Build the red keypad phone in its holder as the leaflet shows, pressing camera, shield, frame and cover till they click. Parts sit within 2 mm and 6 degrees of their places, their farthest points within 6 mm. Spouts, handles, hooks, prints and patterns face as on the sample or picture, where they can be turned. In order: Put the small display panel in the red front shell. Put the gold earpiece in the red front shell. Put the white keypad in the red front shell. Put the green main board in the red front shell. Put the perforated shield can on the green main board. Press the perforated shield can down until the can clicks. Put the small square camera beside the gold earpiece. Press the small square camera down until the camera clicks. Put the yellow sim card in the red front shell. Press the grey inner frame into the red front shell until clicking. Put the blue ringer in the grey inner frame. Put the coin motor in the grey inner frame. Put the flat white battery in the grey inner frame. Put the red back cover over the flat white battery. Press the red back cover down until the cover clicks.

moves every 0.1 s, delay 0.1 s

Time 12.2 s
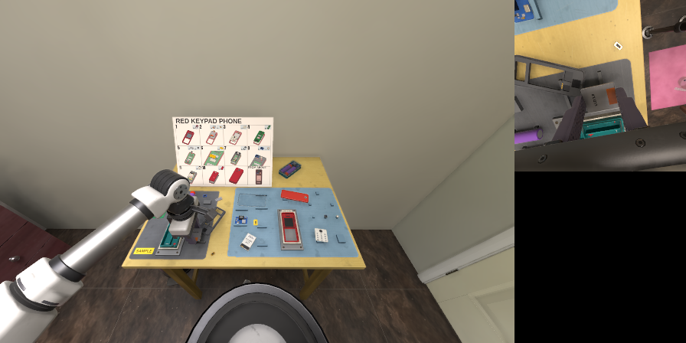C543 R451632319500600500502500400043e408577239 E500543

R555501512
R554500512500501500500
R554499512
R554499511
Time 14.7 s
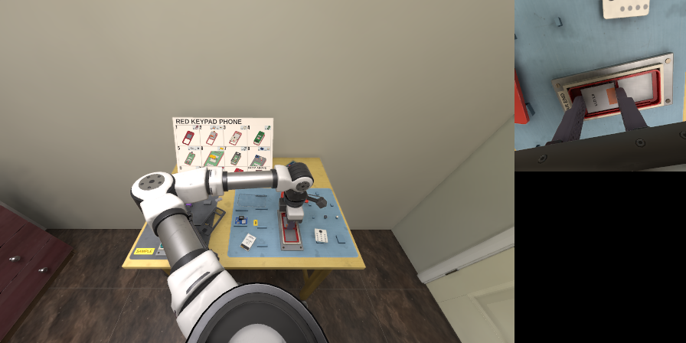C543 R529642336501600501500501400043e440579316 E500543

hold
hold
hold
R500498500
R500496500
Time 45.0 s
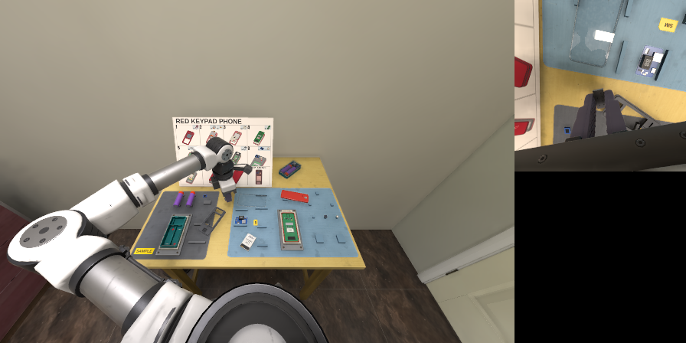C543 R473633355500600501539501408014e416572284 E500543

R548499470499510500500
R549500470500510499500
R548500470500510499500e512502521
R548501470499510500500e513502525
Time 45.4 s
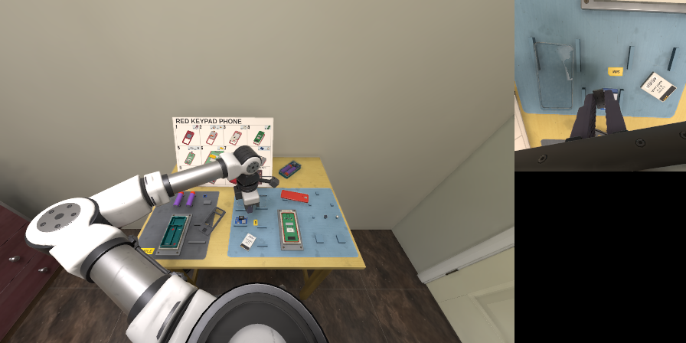C543 R494632342500600501524501403014e419570289 E500543

R548503470499510500500e517502529
R548507470500510500500
R548511470500509499500
R543513473500509499500
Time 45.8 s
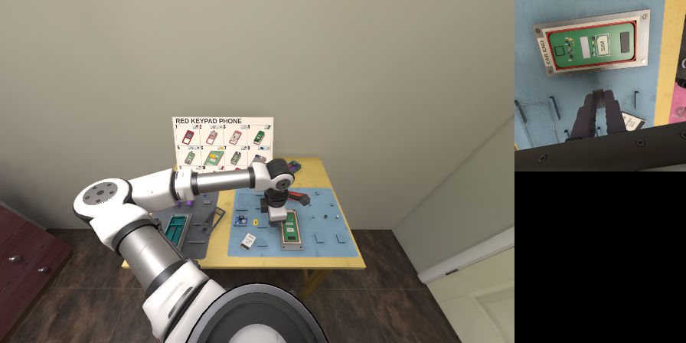C543 R515634329500600501509501400014e427570302 E500543

R535512477499508500500
R523508485
R512504493500502499500
R504502498
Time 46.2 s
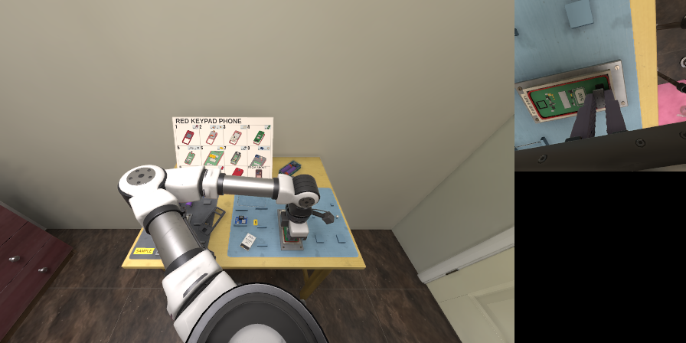C543 R528639320500600501501501400014e438572314 E500543

R501501499
hold
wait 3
R501501500
R501502500
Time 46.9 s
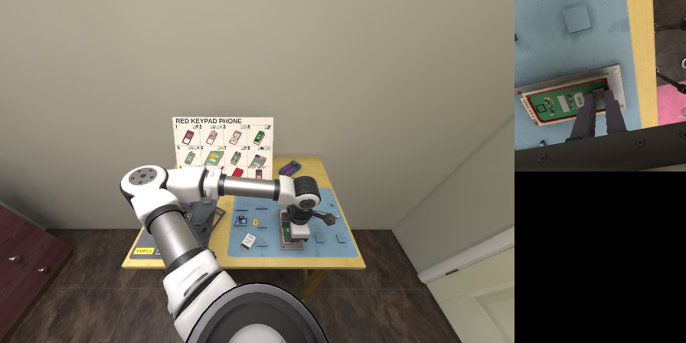C543 R529639320501600501500501400014e438573315 E500543

R500502500
R499502500500500500505
hold
R500501500
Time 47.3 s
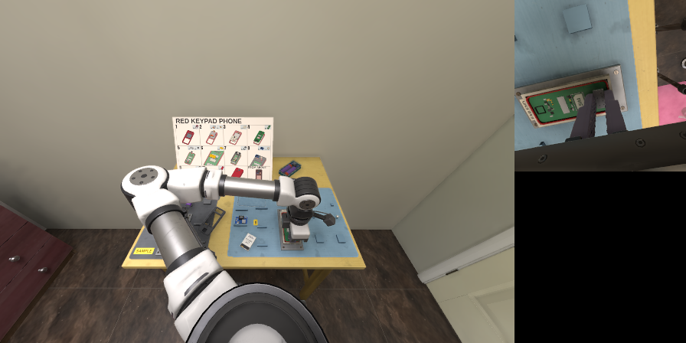C543 R529640320501600501500501400014e438573315 E500543

hold
hold
hold
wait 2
R500495500
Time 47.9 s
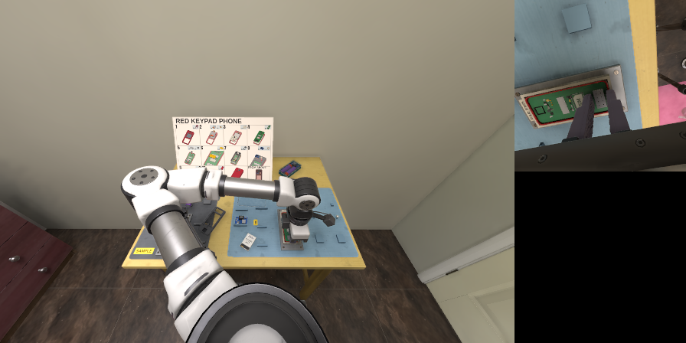C543 R529640320501600501500501400019e438573315 E500543

R500492500500500500488
R500494500
hold
hold
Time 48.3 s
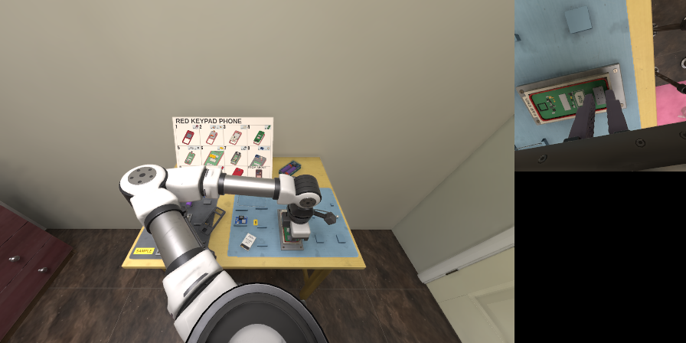C543 R529638320501600501500501400009e438572315 E500543

hold
R500503501
R499506501
R499506501
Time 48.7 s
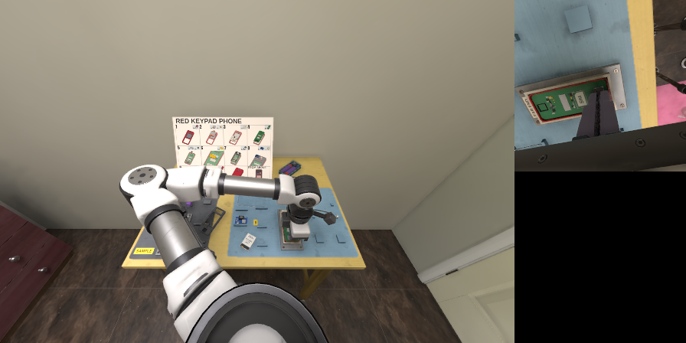C543 R529639320501600501500501400003e438572315 E500543

R500505501
R500506500
R500508500
R500510500
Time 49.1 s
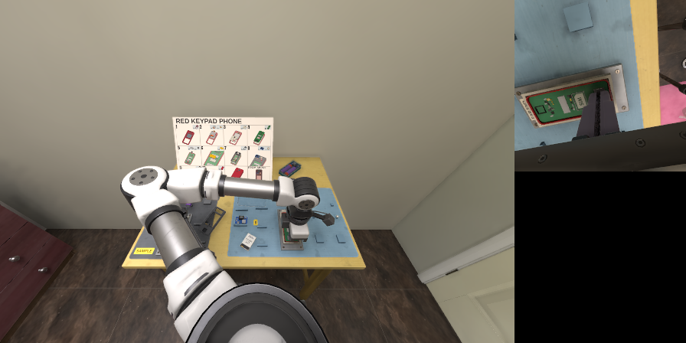C543 R529640321501600501500501400003e438573315 E500543

R500511500
R500513500
R500514500
R500515500
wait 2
R500511500
R500508500
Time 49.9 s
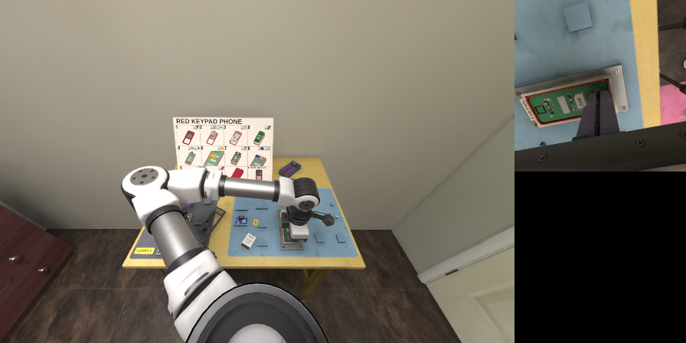C543 R529640321501600502500502400003e439574316 E500543

R500504500
R500500500
R500498500
R500496500
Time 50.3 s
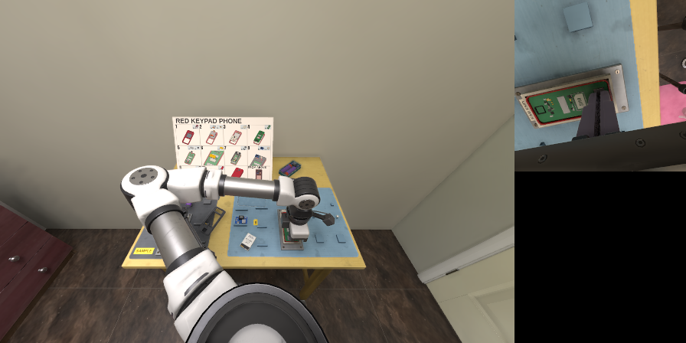C543 R529640320501600501500501400004e438573315 E500543

R501492500
R504487502500500500515
R512485507
R522486513500499500500
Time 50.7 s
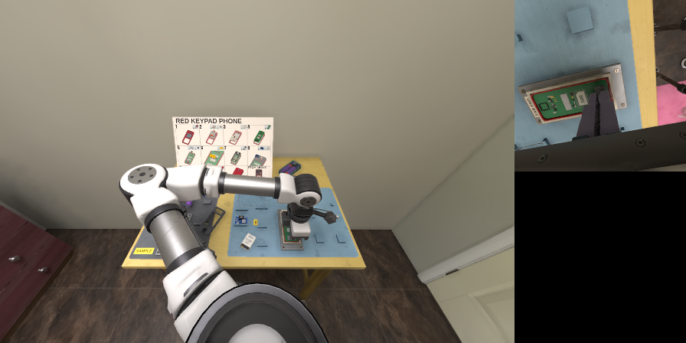C543 R530636320501600501500501400003e439571315 E500543

R534491520500498501500
R543497525500498501500
R547503527500498500500
R547507527500497499500
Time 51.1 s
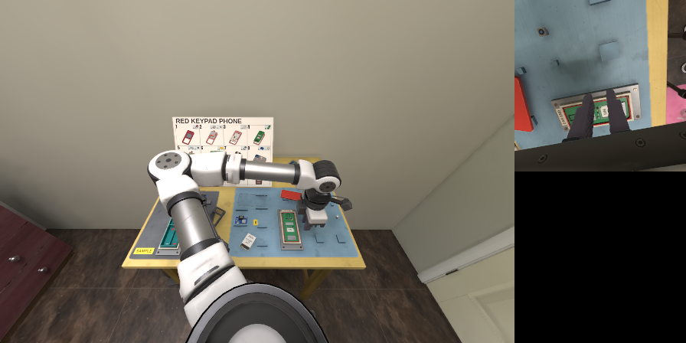C543 R543632328500600500502500400018e453569325 E500543

R543508524
R536508520500498500500
R524506514
R512504508
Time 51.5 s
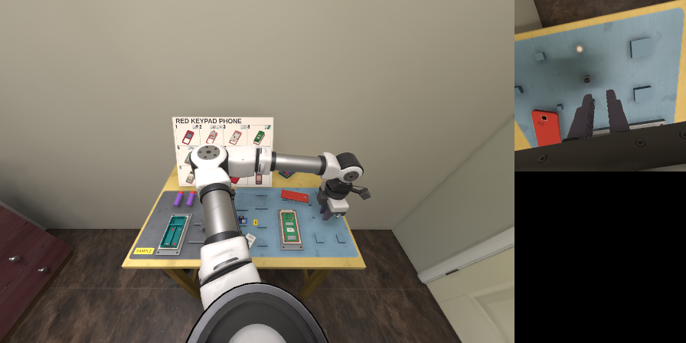C543 R562635338500600500505500400018e471571333 E500543

R504501503
hold
R500500500
hold
hold
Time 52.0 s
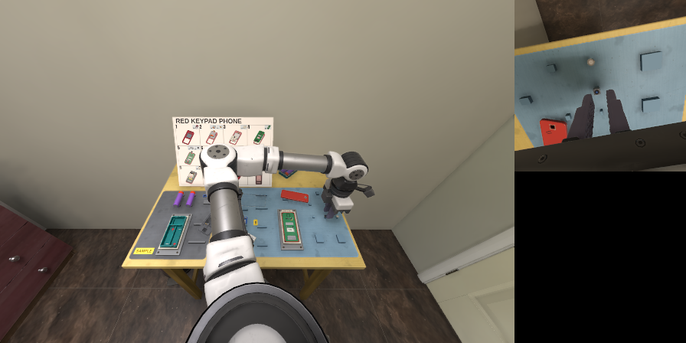C543 R565636340500600500506500400018e475571334 E500543

R500503501500501500500
R500505503500503500500
R501506503501504500500
R501506502501503500500
R500508501500502500500
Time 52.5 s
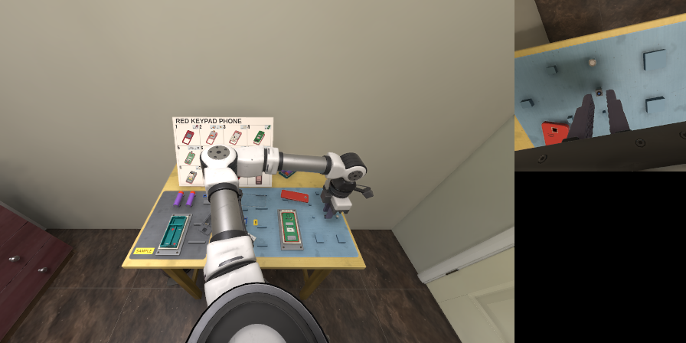C543 R565638341500600501502501400018e475572335 E500543

R500509501
R500508500
R500505500
hold
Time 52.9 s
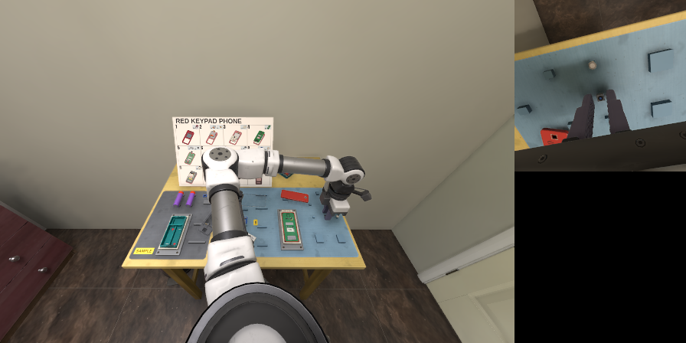C543 R565641342500600501501501400018e475574335 E500543

R500501500
R500501500500500500490
hold
hold
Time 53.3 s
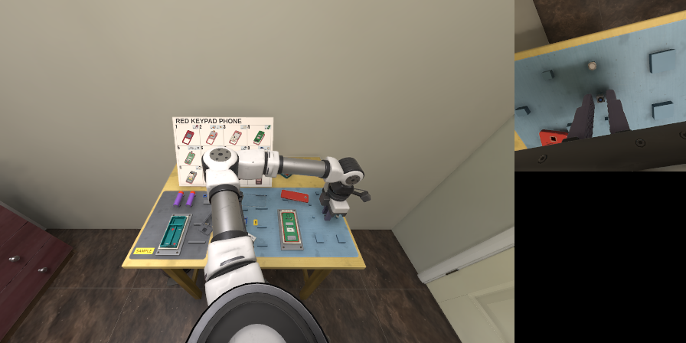C543 R565642342500600501501501400018e475574335 E500543

hold
hold
hold
R500498500
R499495500
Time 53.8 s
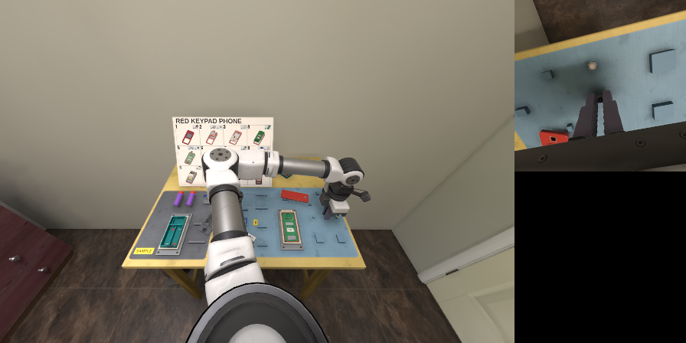C543 R565642342500600501501501400009e475574335 E500543

R496490500
R491485500
R476483500
R461485501
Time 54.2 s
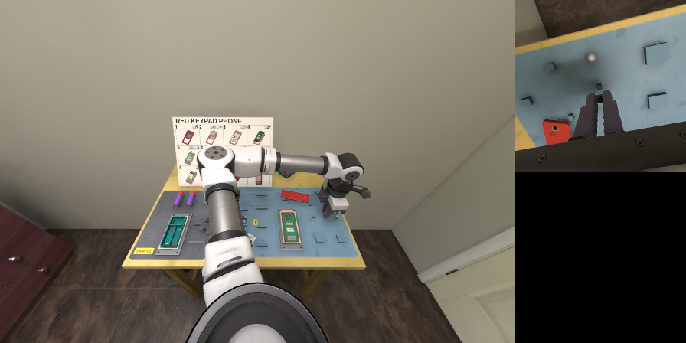C543 R562637342500600501500501400009e473572334 E500543

R450493501
R444503501
R447509500
R455510500
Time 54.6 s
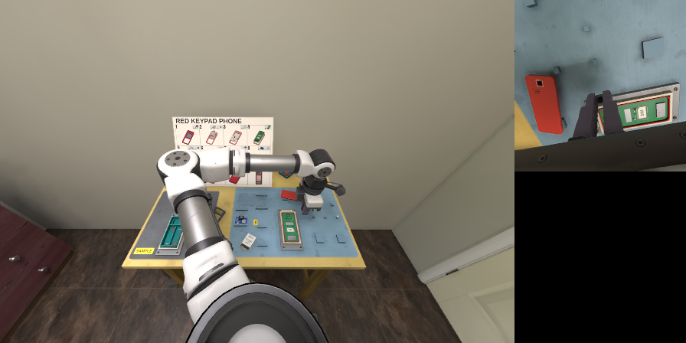C543 R540635342500600501501501400009e454569326 E500543

R471508500
R485504500
R494502500
hold
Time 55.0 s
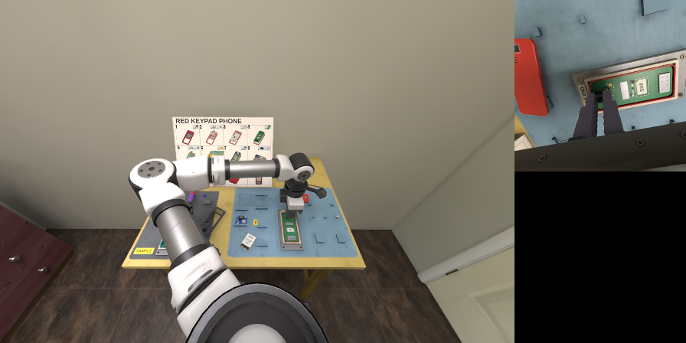C543 R529638342500600501500501400009e442571318 E500543

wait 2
R501500501500501500500
R501501501
R500502500
R500503500
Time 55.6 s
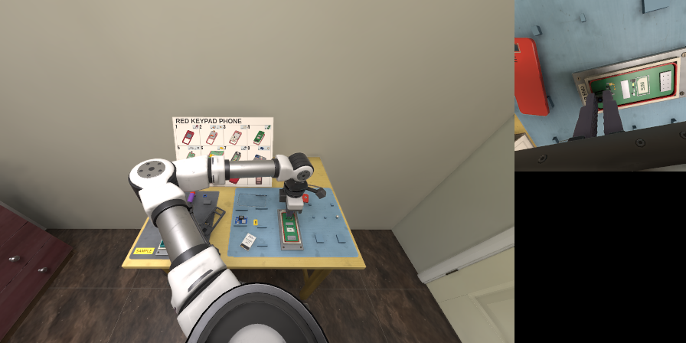C543 R529638343500600501500501400009e442571318 E500543

R500504500e499506500
R500503500500500500505
R500502500
hold
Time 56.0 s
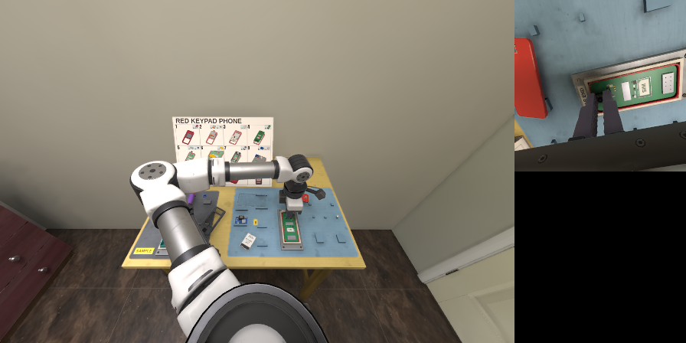C543 R529639343500600501500501400009e442572318 E500543

hold
R500500500
hold
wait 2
R500494500
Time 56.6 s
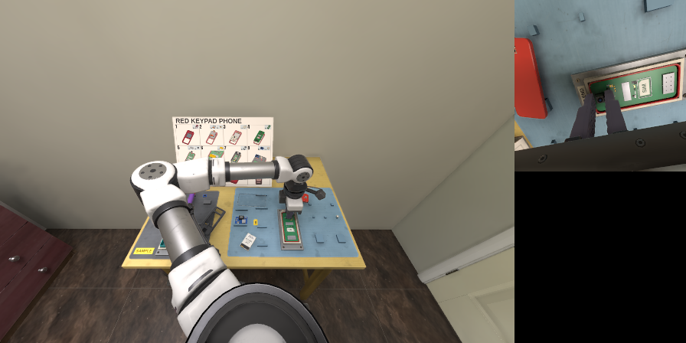C543 R529640343500600501500501400014e442572318 E500543

R500489500500500500486
R500492500
hold
R500500500
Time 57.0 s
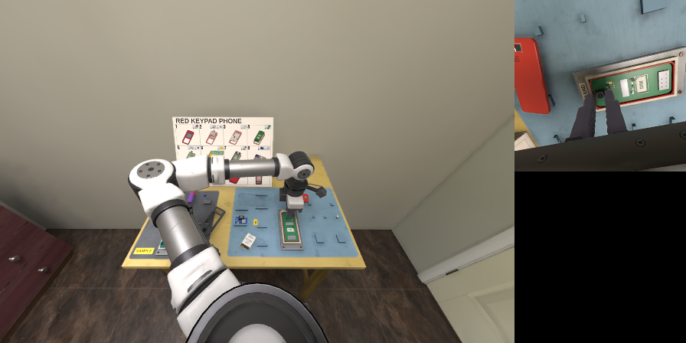C543 R529637343500600501500501400014e442571318 E500543

hold
hold
hold
R500503500502500500500
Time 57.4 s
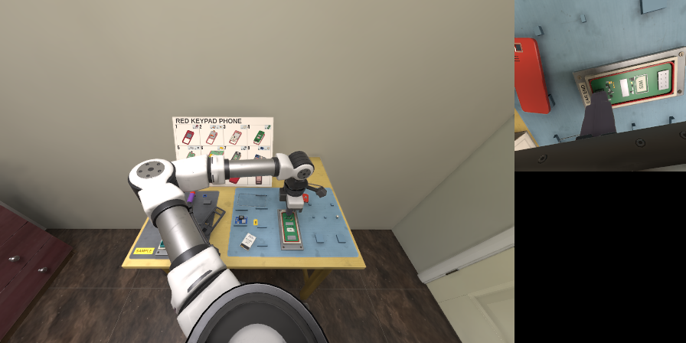C543 R529637343500600501500501400000e442571318 E500543

R500505500503500500500
R500506500
R500506500
R500507499
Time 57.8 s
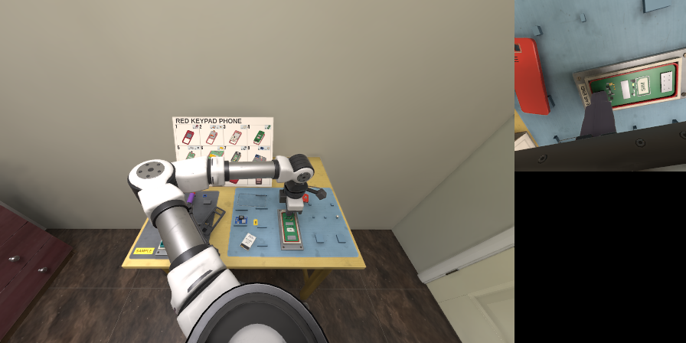C543 R529638343500600503500503400000e442571318 E500543

R500509499
R500512499
R500514498
R500516498
